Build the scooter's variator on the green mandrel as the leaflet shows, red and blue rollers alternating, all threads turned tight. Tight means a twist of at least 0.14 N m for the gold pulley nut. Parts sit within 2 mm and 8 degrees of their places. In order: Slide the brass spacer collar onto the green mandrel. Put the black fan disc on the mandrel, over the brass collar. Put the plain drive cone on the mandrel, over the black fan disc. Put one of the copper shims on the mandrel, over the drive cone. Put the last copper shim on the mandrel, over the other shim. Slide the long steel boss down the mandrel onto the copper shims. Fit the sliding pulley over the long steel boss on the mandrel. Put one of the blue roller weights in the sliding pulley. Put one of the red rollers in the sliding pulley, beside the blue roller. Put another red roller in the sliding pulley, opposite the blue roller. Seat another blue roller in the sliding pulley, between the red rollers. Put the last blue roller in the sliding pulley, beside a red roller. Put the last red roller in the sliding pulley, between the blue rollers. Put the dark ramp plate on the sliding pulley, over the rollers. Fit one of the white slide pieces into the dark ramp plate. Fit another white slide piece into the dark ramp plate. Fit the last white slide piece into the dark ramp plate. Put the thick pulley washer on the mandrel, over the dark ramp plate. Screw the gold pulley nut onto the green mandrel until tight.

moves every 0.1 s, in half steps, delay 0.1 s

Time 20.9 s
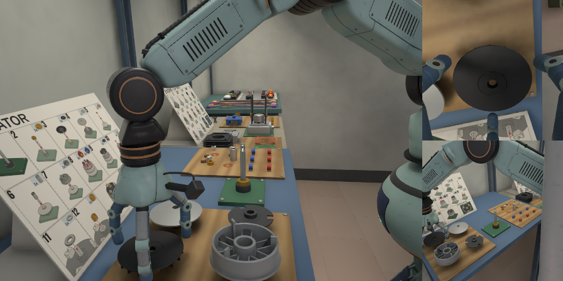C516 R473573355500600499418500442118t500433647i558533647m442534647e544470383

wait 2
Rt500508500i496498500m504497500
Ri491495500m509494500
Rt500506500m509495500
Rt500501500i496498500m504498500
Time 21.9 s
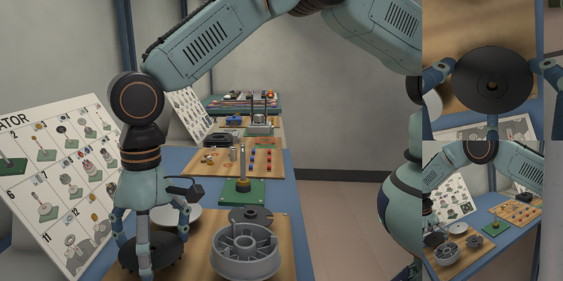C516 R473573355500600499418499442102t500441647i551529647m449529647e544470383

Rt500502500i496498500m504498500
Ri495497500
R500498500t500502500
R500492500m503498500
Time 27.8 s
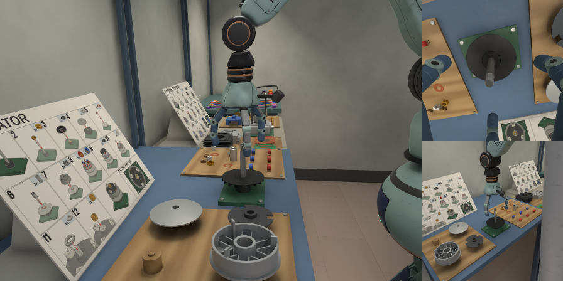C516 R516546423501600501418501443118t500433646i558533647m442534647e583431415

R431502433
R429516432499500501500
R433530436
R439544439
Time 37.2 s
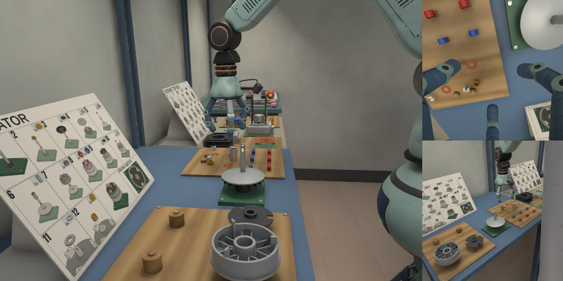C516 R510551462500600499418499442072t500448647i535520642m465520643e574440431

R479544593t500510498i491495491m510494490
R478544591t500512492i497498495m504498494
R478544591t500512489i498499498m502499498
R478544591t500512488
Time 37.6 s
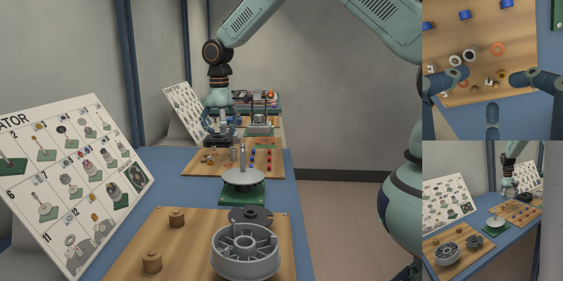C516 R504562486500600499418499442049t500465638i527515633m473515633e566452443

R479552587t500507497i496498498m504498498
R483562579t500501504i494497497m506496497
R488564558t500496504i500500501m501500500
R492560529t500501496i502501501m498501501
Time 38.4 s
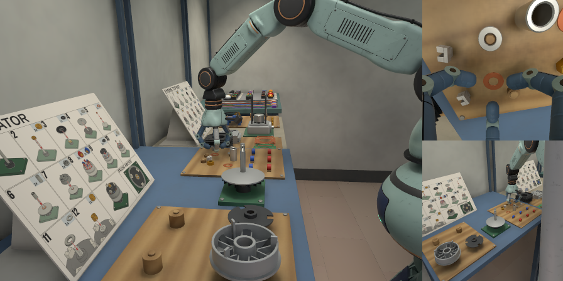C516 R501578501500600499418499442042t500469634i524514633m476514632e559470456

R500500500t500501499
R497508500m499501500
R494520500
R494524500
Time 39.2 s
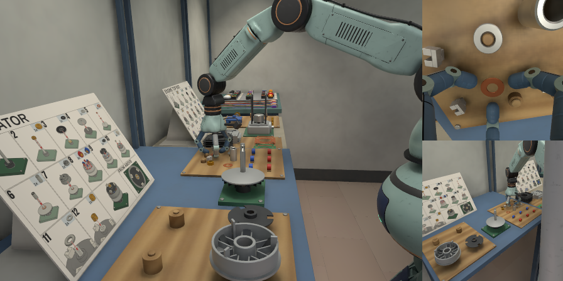C516 R500583501500600500418499442043t500470633i526515632m475515632e557473457

hold
Rm504498500
Rt500503500i496498500m504497500
Ri496498500m504497500
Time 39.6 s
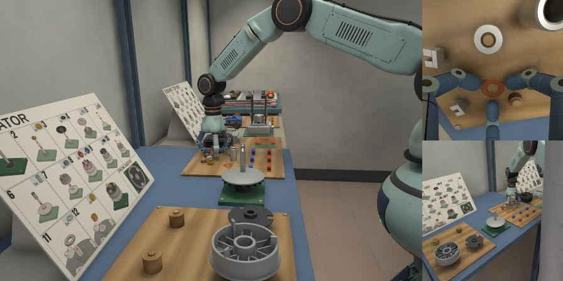C516 R500583501500600500418500442033t500476632i522513632m479512632e557473457

Rt500502500i496498500
Rt500503500i496498500m504498500
Rt500503500i496498500m504498500
Rt500503500i496498500m504498500
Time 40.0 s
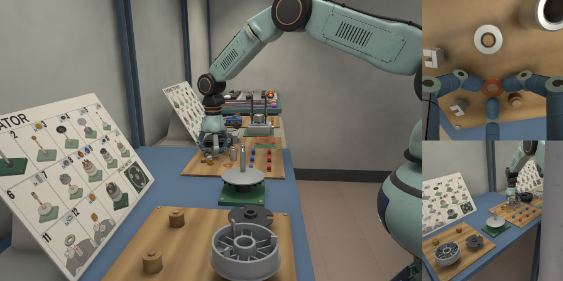C516 R500583501500600500418500442024t500479633i517510633m483510633e557473457

Rt500499500i499499500m501500500
Rt500501498i497498497m504498497
Rt500502498i496497497
hold
Ri496498498
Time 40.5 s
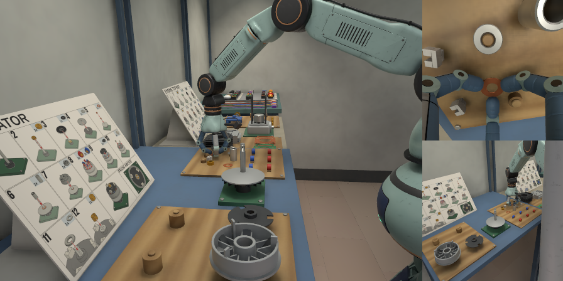C516 R500583501500600499418499442024t500478632i517510632m483510632e557473457

hold
R500494500
R501486499
R502472493
R504460483
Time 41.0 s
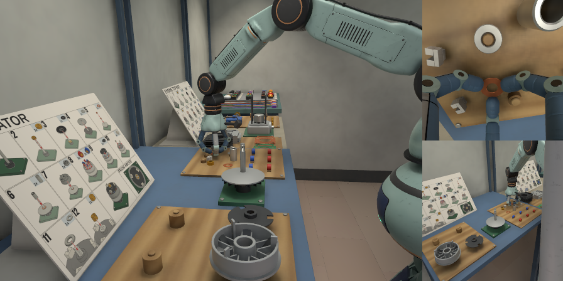C516 R500581501500600499418500442024t500478632i517510632m483510632e558471456

R510454458
R517454430
R521456413
R522458409
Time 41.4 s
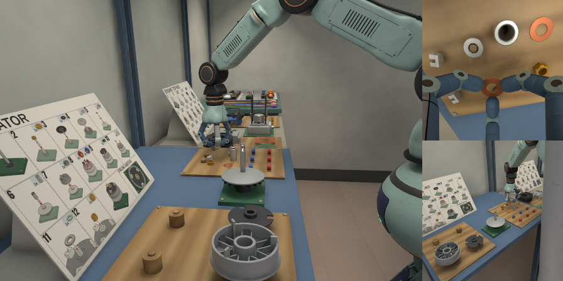C516 R503571490499600500418499443024t500478632i517510632m483510632e562458447

R522460409
R522460412
R522460412
R521460410
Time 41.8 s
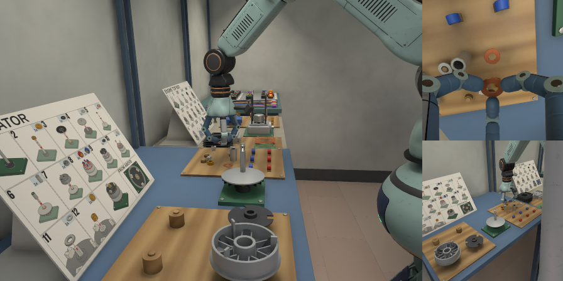C516 R508563470499600500418500443024t500478632i517510632m483510632e569445435

R522462409
R522462409
R522462409m503497498
R522462409
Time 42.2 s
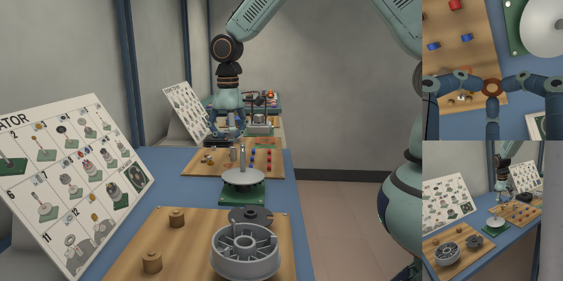C516 R513553447500600500418500443024t500478632i517510632m483509632e577436425

R522468409
R522476412
R517492427
R512506448
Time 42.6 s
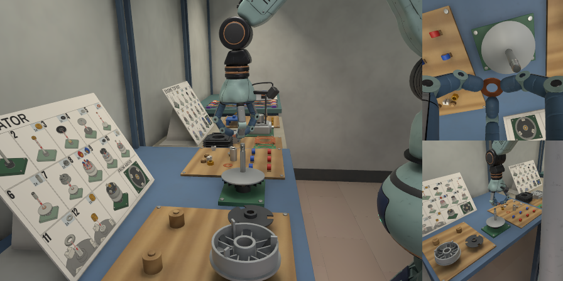C516 R518548428500600500418500443024t500478632i517510632m483509632e584431417

R505508473
R502504493
hold
hold
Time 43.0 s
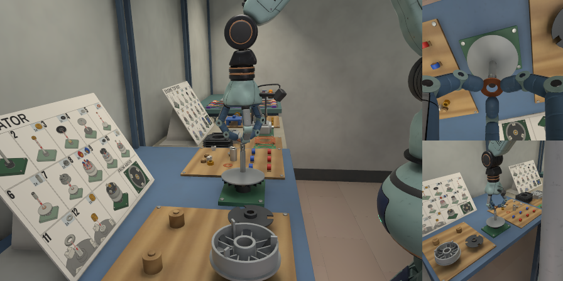C516 R519549425500600500418500443024t500478632i517510632m483509632e584431416

R497510500
R497520500503500500500
R497528500
R500532500
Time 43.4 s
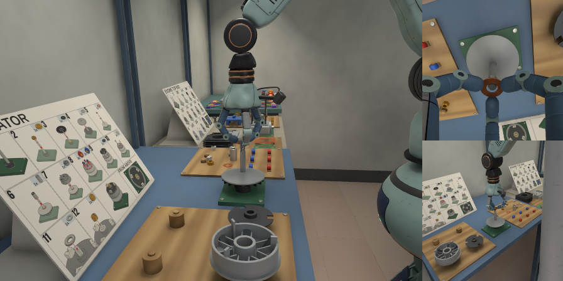C516 R518552425500600501418500443024t500478632i517510632m483509632e581432416

R500534500
R500536500
R500548500
R500560500
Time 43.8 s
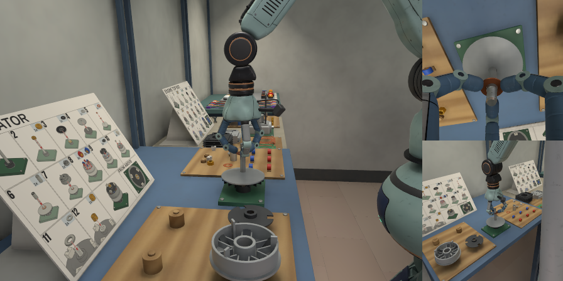C516 R518560425500600501418501443024t500478632i517510632m483509632e576435417

R500550500
R500530500i498498498m503498498
Rt500501500i499499500m501499500
R500504500t500499500i501501500m499501500
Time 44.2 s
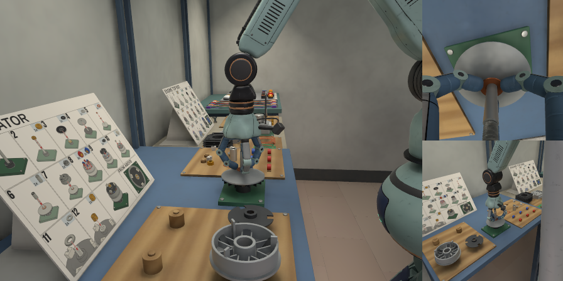C516 R518569425500600501418501443024t500478632i517510632m483509632e571439418

R500500500t500497500i503502500m497502500
Rt500494500i505503500m495503500
Rt500494500i507504500m493504500
Rm494504500
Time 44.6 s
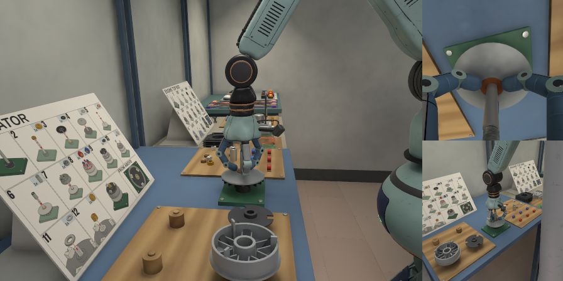C516 R518570425500600501418501443035t500473633i521512632m479512632e571439418

Rt500498500
hold
hold
R500478500
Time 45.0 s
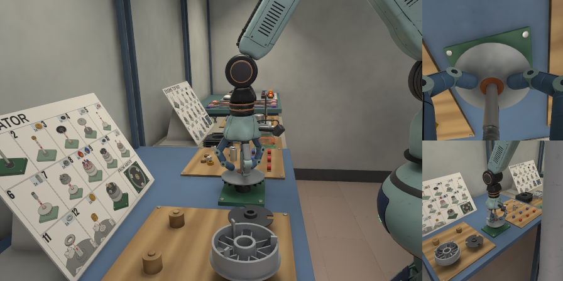C516 R518569425500600501418501443042t500471633i525514632m475514632e571439418

R500450500i501500500
R500426500
R500412503
R498412518500502500500
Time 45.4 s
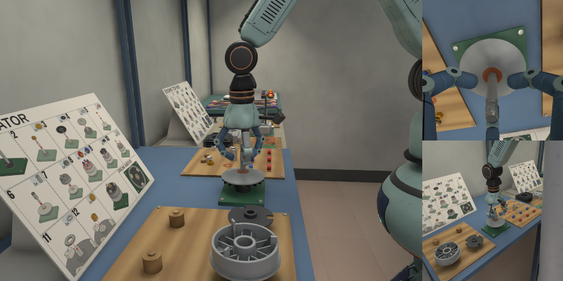C516 R518557425500600501418500443042t500471633i525514632m475515632e580432417

R493426539499506499500
R487462566499508499500
R485498587499512499500
R485528593500514500500
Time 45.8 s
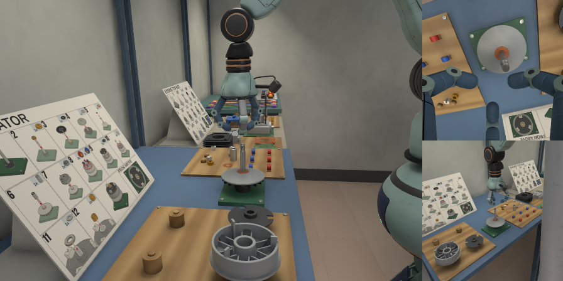C516 R516545436500600500416500447042t500471633i525514632m475515632e583432420

R485542590500512500500
R487550583500512500500
R487556583501512501500
R485558581501512501500
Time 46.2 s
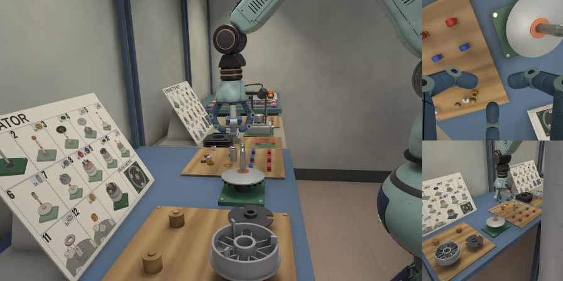C516 R513554455500600499411500455042t500471633i525514632m475515632e574439430

R487560577500512500500
R490570563500512500500
R494578546503510500500
R498568524503506500500
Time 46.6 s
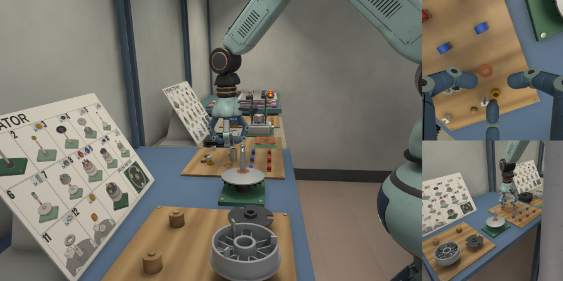C516 R511569471500600498407500463042t500471633i525514632m475515632e565450440

R498552510501504501500
R499526501
hold
R500500497
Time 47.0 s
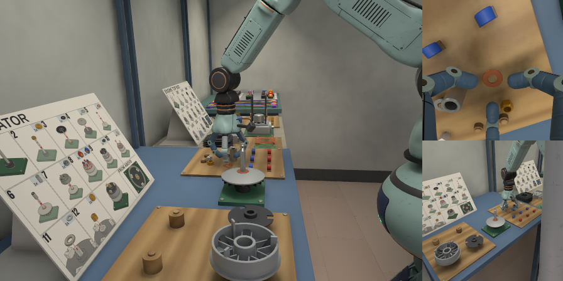C516 R510578473500600499406500466042t500471633i525514632m475515632e563454442

hold
R500500500
hold
R501508501
R501522501
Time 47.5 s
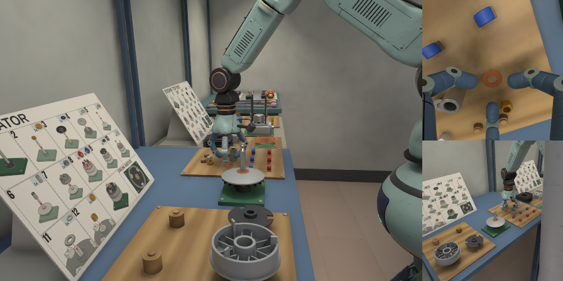C516 R511578473500600499406500465042t500471633i525514632m475515632e562454442

R501528501
R500524500
R500514500
hold
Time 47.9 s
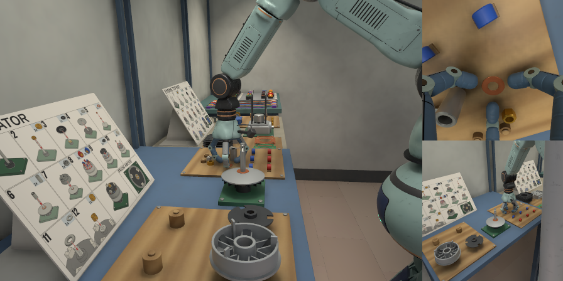C516 R511583473500600499406500465042t500471633i525514632m475514632e561457443

hold
R500502500t500505500i496498500m504498500
hold
Rt500505500i496498500
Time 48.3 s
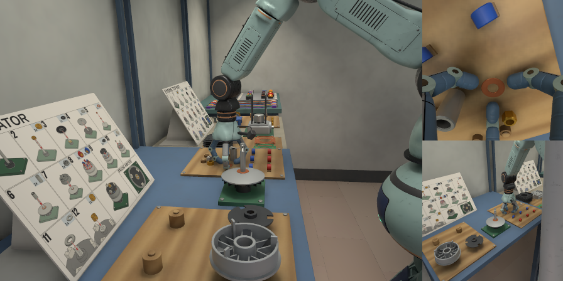C516 R511583473500600499406500465036t500475632i523513632m477513632e561457443

Rt500503500i496498500m504498500
Ri496498500m504498500
Rt500502500i496498500
Rt500503500i496498500m504498500
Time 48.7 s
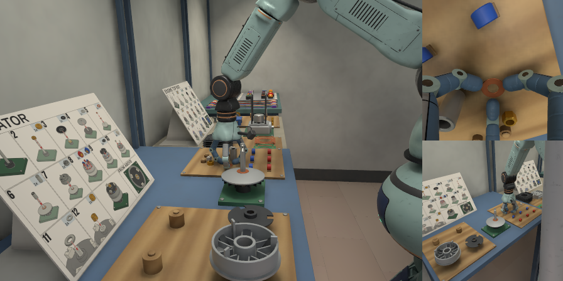C516 R511583473500600499406500465028t500478632i519511632m481511632e561457443

Ri496498501m504498501
Rt500503501i496498501m503498501
Rt500499500i499499500m501499500
Rt500502498i497498497m503498497
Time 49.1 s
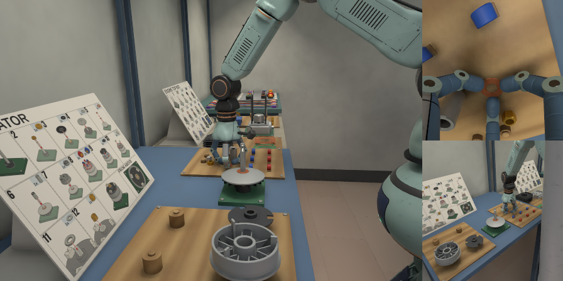C516 R511583473500600499406500465023t500479633i516509633m484510633e561457443

Rt500503498i496498497m504497497
Rt500504498i495497497m505497497
Rm504497498
R500498500
R500490500
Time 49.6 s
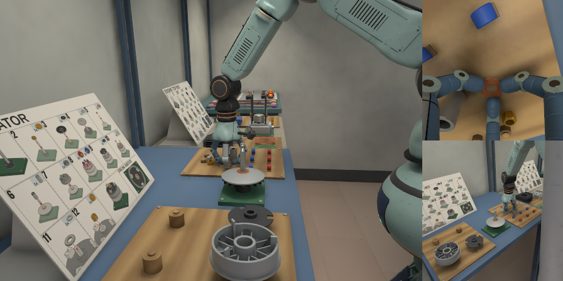C516 R511583473500600499406500465023t500479632i516509632m484510632e561457443

R500480497
R500470492
R504460475
R509450451
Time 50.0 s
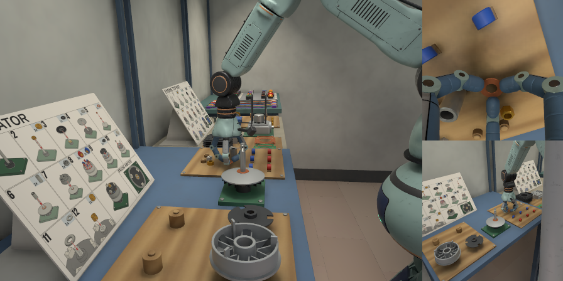C516 R511578472500600499406500465022t500479632i516509632m484510632e563452441

R511442435
R512440427
R513442426
R513440426
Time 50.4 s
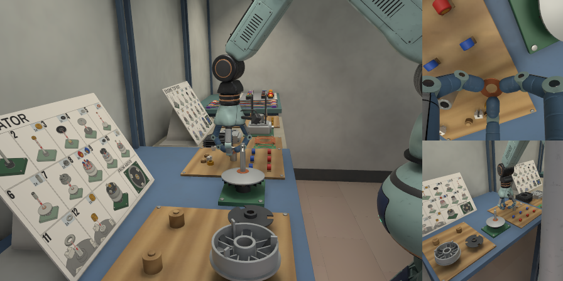C516 R513566457500600500406500465022t500479632i516509632m484510632e571442430

R513440426
R513440426
R512448424
R513458420
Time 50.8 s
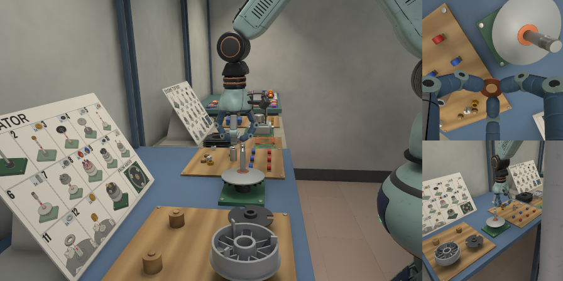C516 R516553441500600500406500465022t500479632i516509632m484510632e580433421

R513474426
R509496442
R504506463
R502506485
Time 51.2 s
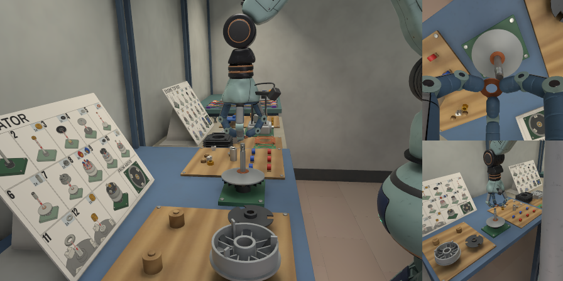C516 R518549426500600500406500465022t500479632i516509632m484510632e584431416

hold
hold
hold
R497510500500500497500
